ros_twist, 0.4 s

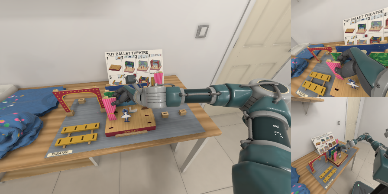R 522 5 175, 16 79 -59, 99 -15 7, 12, tips 16 33 124, 24 61 126, 7 61 126, -10 40 60, -22 41 54. Base. Head -17 40. Camera 134 -28 500, 74 -22 -64, -29 -96 0

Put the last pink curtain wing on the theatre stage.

twist: {linear: {x: 0.017, y: -0.028, z: 0.078}, angular: {x: 0.00, y: 0.00, z: 0.00}}
gripper: {position: 0.013}
thumb: {thumb_x: 0.000, thumb_y: 0.000, thumb_z: 0.000}
index: {index_x: 0.000, index_y: 0.000, index_z: 0.000}
middle: {middle_x: 0.000, middle_y: 0.000, middle_z: 0.000}
ring: {ring_x: 0.000, ring_y: 0.001, ring_z: 0.004}
little: {little_x: 0.003, little_y: -0.005, little_z: 0.012}
cmd_vel: {linear: {x: 0.000, y: 0.000}, angular: {z: 0.000}}
head: {pan: 0.00, tilt: 0.00}
